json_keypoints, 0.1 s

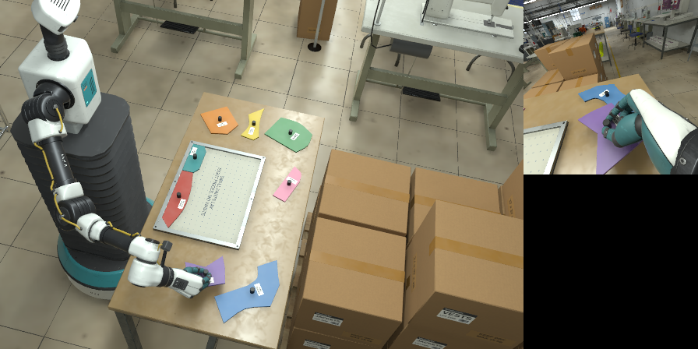R 616 -456 78, 29 68 -67, 92 -39 -1, 3, tips 15 32 124, 16 58 126, 6 44 69, -9 40 62, -20 38 54. Base. Camera 839 -1147 1517, -7 62 -78, 97 21 8
{"arm": {"points": [581.2, -537.6, 158.7, 605.0, -451.1, 78.1, 626.4, -460.3, 78.0], "thumb": [14.7, 32.3, 124.1], "index": [15.8, 57.5, 125.9], "middle": [6.4, 43.8, 69.1], "ring": [-9.3, 40.3, 61.7], "little": [-19.9, 38.0, 54.1]}, "base": [0.0, 0.0, 0.000]}

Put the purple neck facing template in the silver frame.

{"arm": {"points": [581.4, -534.8, 160.2, 606.7, -449.2, 79.4, 625.1, -457.1, 79.3], "thumb": [16.0, 45.2, 120.2], "index": [18.0, 43.9, 121.1], "middle": [6.4, 43.7, 68.8], "ring": [-9.5, 40.5, 61.7], "little": [-19.3, 37.9, 53.9]}, "base": [0.0, 23.7, 0.000]}
